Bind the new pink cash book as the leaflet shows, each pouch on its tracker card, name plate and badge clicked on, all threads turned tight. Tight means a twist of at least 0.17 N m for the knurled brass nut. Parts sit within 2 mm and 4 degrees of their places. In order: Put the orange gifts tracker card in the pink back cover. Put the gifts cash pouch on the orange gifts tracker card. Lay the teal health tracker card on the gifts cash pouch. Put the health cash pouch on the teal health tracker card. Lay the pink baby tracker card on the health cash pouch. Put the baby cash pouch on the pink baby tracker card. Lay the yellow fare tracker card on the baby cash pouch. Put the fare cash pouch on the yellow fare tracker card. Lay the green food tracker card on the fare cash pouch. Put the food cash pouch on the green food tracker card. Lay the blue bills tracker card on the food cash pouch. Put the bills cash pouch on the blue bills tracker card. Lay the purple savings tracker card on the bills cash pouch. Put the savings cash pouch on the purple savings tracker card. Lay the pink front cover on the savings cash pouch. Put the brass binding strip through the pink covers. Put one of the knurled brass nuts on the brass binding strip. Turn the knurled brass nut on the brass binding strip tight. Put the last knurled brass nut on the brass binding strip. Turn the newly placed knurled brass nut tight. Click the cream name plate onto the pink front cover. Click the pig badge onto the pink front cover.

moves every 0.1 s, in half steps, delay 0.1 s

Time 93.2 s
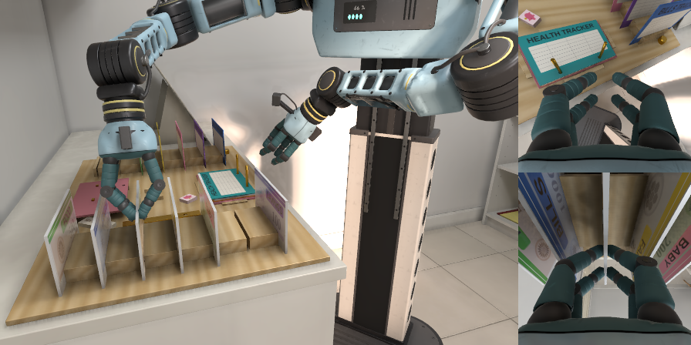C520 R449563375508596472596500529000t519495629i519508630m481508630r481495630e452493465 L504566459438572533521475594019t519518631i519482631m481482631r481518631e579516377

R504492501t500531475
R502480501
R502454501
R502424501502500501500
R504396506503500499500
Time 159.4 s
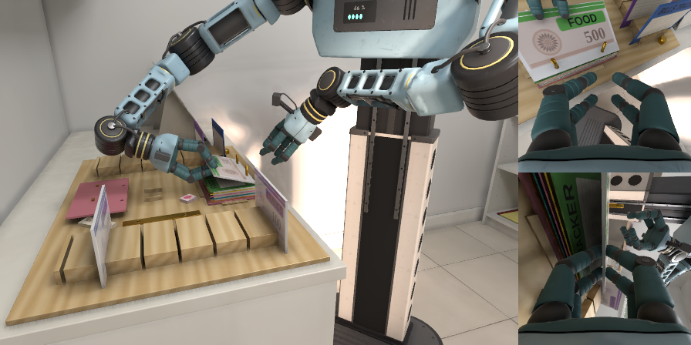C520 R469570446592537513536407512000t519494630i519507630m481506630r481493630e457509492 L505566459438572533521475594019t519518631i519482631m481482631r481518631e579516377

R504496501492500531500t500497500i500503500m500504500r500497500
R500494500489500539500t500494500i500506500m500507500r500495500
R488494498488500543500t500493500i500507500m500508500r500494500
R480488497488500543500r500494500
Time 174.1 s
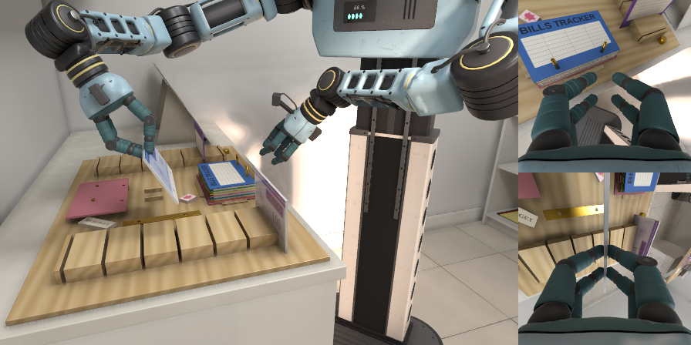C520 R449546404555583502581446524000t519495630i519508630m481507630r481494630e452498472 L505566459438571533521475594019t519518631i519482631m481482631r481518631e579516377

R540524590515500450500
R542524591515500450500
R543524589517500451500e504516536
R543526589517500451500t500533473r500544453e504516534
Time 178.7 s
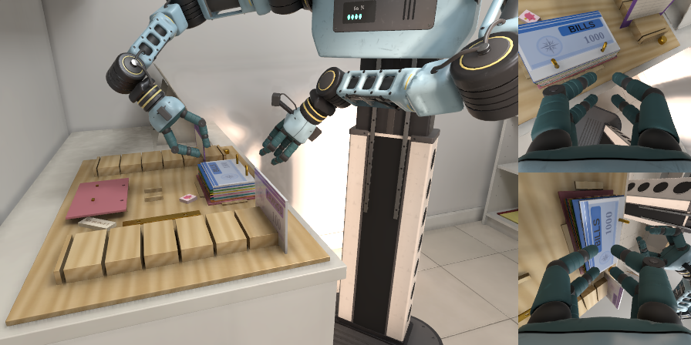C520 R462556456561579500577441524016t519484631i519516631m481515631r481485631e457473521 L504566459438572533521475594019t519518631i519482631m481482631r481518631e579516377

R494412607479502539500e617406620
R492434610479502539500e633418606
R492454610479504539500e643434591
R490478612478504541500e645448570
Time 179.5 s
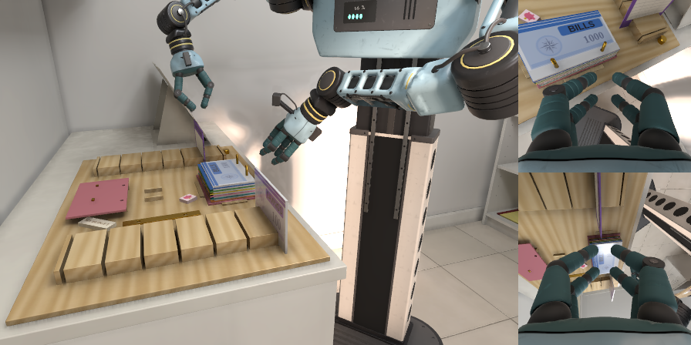C520 R457542491519595475595488529016t519484631i519516631m481515631r481485631e500454548 L505566459438571533521475594019t519518631i519482631m481482631r481518631e579516377

R497562542494502517500e514506503
R498568521e478500496
R501568509e462504494
R501560503e458510493
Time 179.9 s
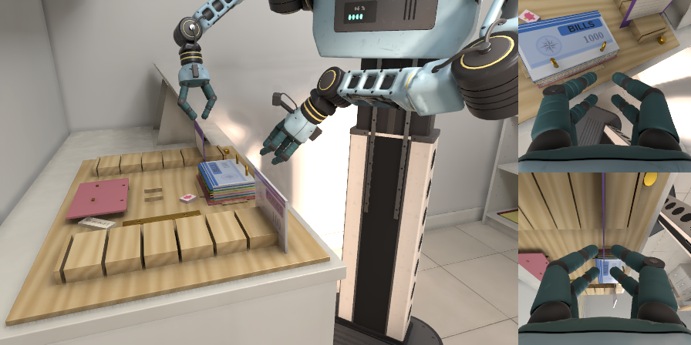C520 R456553497511595471596498529016t519484631i519516631m481515631r481485631e500455548 L505566459438572533521475594019t519518631i519482631m481482631r481518631e579516377

R504548501
R504530501
hold
hold
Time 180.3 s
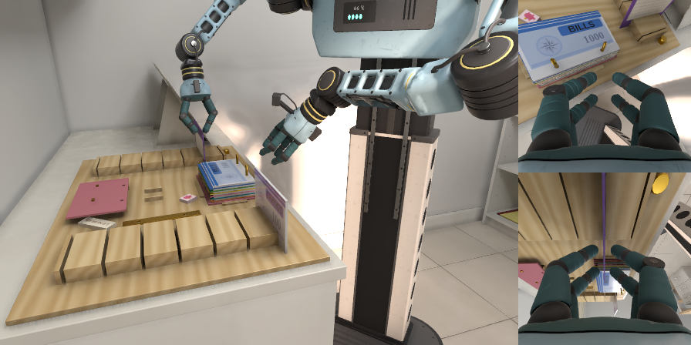C520 R456560498510595471596499529016t519484631i519516631m481515631r481485631e496456547 L505566459438572533521475594019t519518631i519482631m481482631r481518631e579516377

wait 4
R501498498
hold
hold
hold
Rt500504500i500496500m500496500r500504500
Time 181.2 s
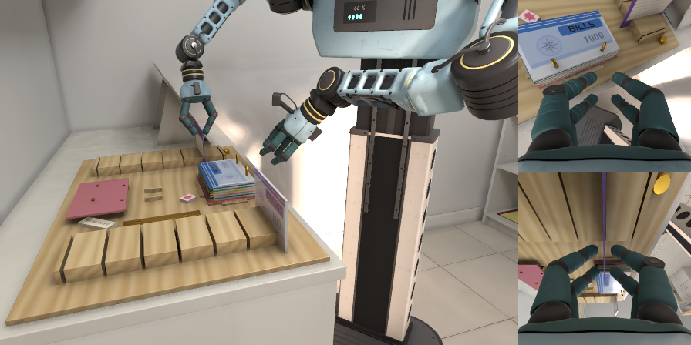C520 R456561498510595471596499529016t519484631i519516631m481515631r481485631e496456547 L505566459438572533521475594019t519518631i519482631m481482631r481518631e579516377

hold
Rm500496500r500504500
Rt500504500i500496500m500496500r500504500
Rt500504500i500496500m500496500r500504500
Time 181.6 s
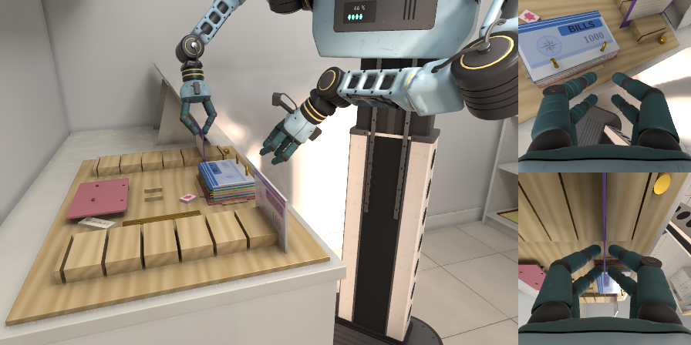C520 R456561498510595471596499529008t519488631i519512631m481512631r481488631e496456547 L505566459438572533521475594019t519518631i519482631m481482631r481518631e579516377

Rm500496500r500504500
Rt500504500i500496500m500496500r500504500
Rt500504500i500496500m500496500r500504500
Rt500504500m500501500r500499500
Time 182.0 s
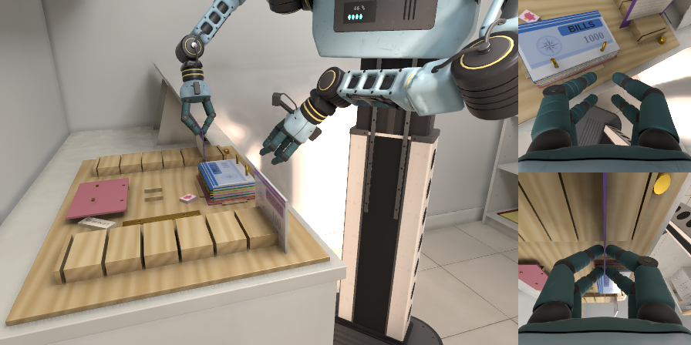C520 R456561498510595471596499529000t519493631i519509631m481508631r481492631e496456547 L505566459438572533521475594019t519518631i519482631m481482631r481518631e579516377

Rt500506497i500490495m500489495r500511495
R503498499t500520487i500469479m500468478r500531478
R503486499t500530476i500457459m500456458r500544459
R503470499t500532473i500455453m500455452r500545453
R503438499
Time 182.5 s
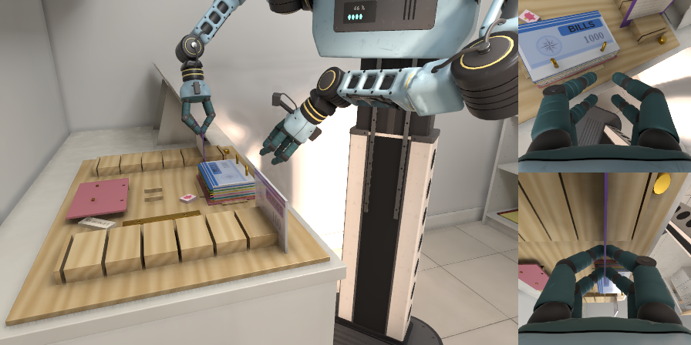C520 R456560498510595471596499529000t519495629i519506630m481506630r481495630e496456547 L505566459438572533521475594019t519518631i519482631m481482631r481518631e579516377

R503412497499500497500t500531475i500456454e544474502
R507404481503500486500e524476498
R510414463507500475500
R511446444510500463500
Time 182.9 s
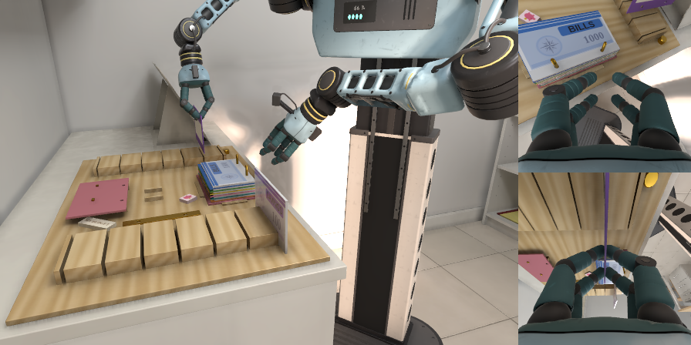C520 R456548497512595471596497529000t519496629i519506630m481506630r481495630e502452547 L505566459438571533521475594019t519518631i519482631m481482631r481518631e579516377

R511476431512500457500
R511502425513500454500
R514514424514500452500
R516520425514500452500
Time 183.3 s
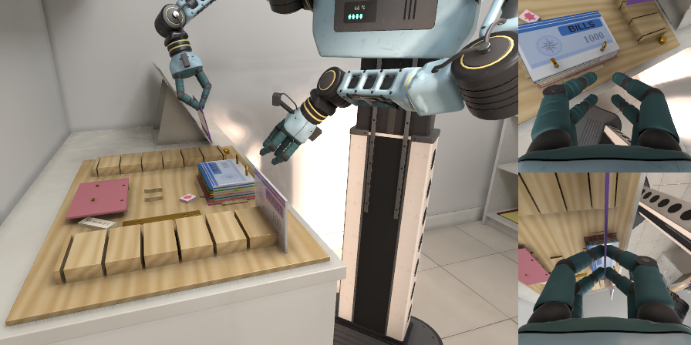C520 R459542485536591479591470527000t519496629i519506630m481506630r481495630e484454542 L504566459438572533521475594019t519518631i519482631m481482631r481518631e579516377

R518522425513500454500
R515522427513500454500
R517524427513500454500
R515524427513500454500
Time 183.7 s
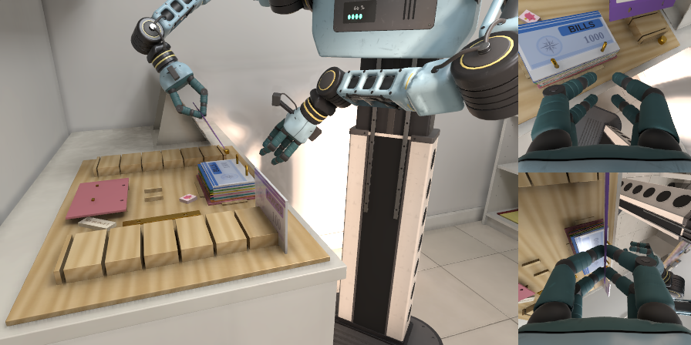C520 R461546473560579486579444524000t519496629i519506630m481506630r481495630e466464531 L505566459438571533521475594019t519518631i519482631m481482631r481518631e579516377

R517524427513500454500
R517522427513500454500
R517524427513502454500
R517524427513502454500
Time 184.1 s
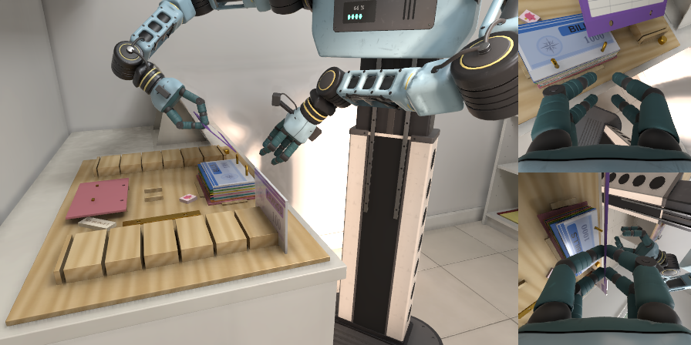C520 R463549463577563491563425519000t519496629i519506630m481506630r481495630e457473521 L504566459438572533521475594019t519518631i519482631m481482631r481518631e579516377

R516524429513500454500
R518524430513500456500
R518526430513500456500
R517536434514500458500t500530476i500456453
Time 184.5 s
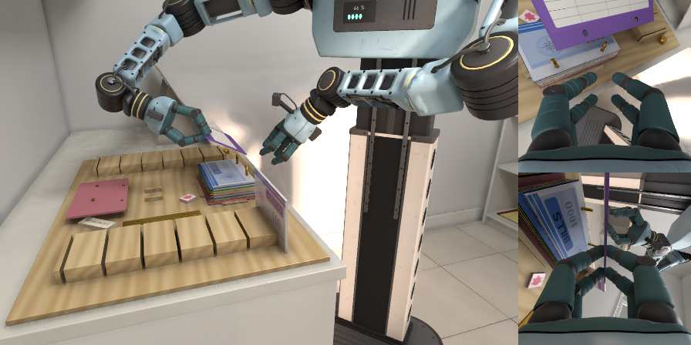C520 R466553449593537496537408512000t519496629i519506630m481506630r481495630e451490501 L504566459438572533521475594019t519518631i519482631m481482631r481518631e579516377

R516544442512500462500e509578388
R514546458508500473500e515564409
R509540476
R505528491501502496500
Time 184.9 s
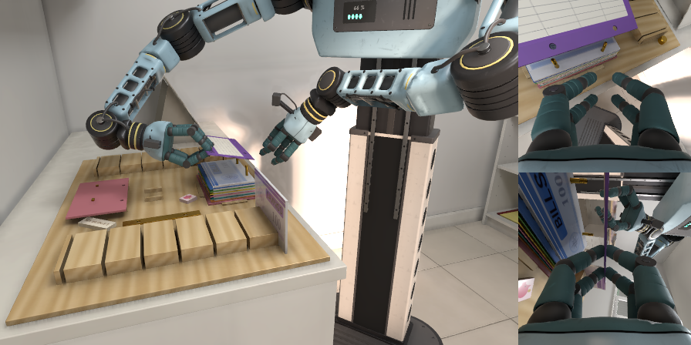C520 R468560440598517498517402506000t519495629i519506630m481506630r481495630e452502485 L504566459438572533521475594019t519518631i519482631m481482631r481518631e579516377

hold
hold
hold
hold
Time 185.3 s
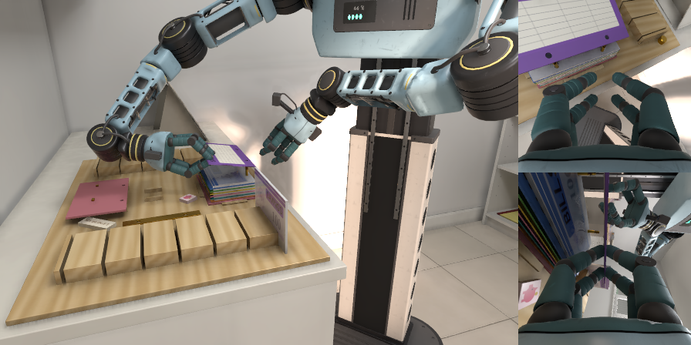C520 R468563439599516497517402505000t519495629i519506630m481506630r481495630e453503484 L505566459438572533521475594019t519518631i519482631m481482631r481518631e579516377

hold
R504502501500500500500
R503506503
R503510503501500498500
R501512503
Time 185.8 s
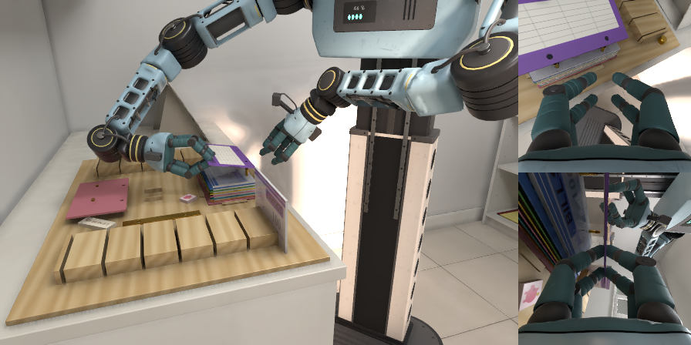C520 R468563439599516497516402505000t519495629i519506630m481506630r481495630e453503484 L505566459438572533521475594019t519518631i519482631m481482631r481518631e579516377

R502512501
R504512501499500504500
R506506502494500515500
R507500503492500527500
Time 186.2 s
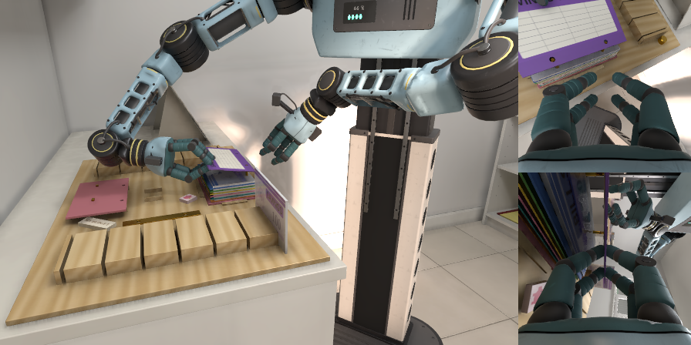C520 R469566440598518497518402506000t519495629i519506630m481506630r481495630e454505483 L504566459438572533521475594019t519518631i519482631m481482631r481518631e579516377

R507496503490500531500
R507494503491500529500
R506496500495502519500
R504496500
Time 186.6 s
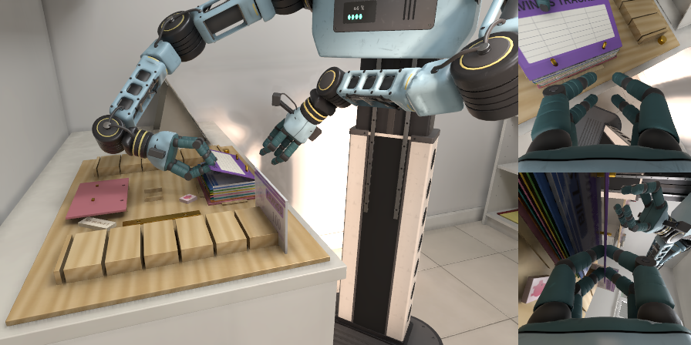C520 R469566440594533496533406511000t519496629i519506630m481506630r481495630e451498490 L505566459438571533521475594019t519518631i519482631m481482631r481518631e579516377

R502498501499500504500
R502498501
hold
Rt500530477m500455452
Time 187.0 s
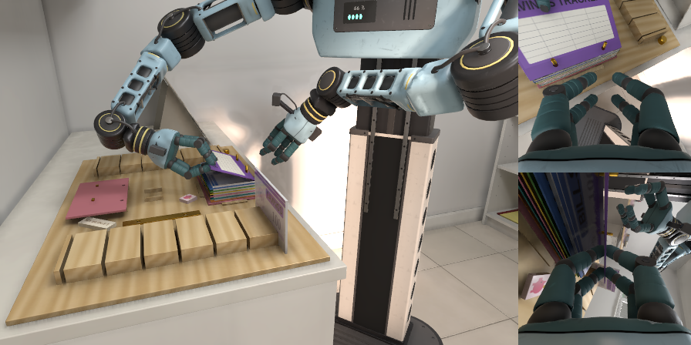C520 R469566440594534495535407511000t519495629i519506630m481506630r481495630e451498491 L505566459438572533521475594019t519518631i519482631m481482631r481518631e579516377

R502498501499500504500t500517490i500472480m500471480r500528481
R504498501498500512500t500500499i500501500m500501500r500501500
R506500502495500524500t500498500i500502500m500502500r500498500
R506500502491500535500t500496500i500504500m500504500r500496500
R498498499489500541500t500494501i500506500m500506500r500493500
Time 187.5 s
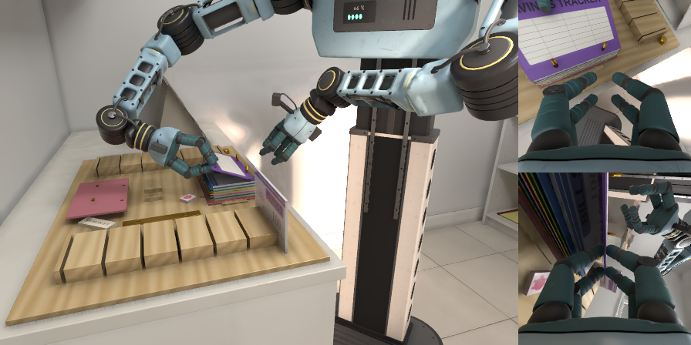C520 R470566440590544494545411513001t519493629i519509630m481508630r481492631e451494495 L504566459438572533521475594019t519518631i519482631m481482631r481518631e579516377

R483496494487500540500t500492501i500507500m500507500r500492500
R476490484489500539500t500494501
R484480470489498539500i500502501
R509464454493498540500t500499501m500501501r500499501
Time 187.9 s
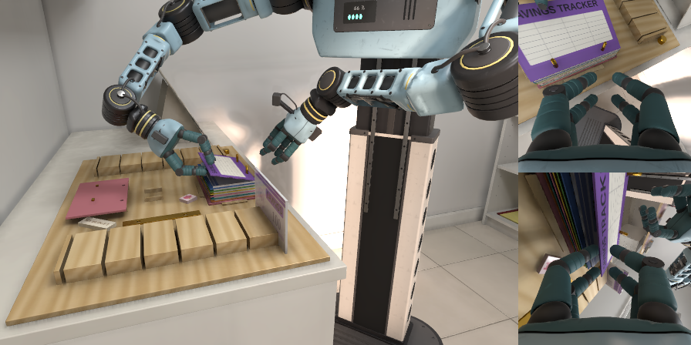C520 R466566438577563491563425519014t519485630i519516630m481515630r481484631e450489501 L505566459438572533521475594019t519518631i519482631m481482631r481518631e579516377

R539444436494496543500i500500501
R565432426494496545500
R578426418493496547500
R581432417493498547500
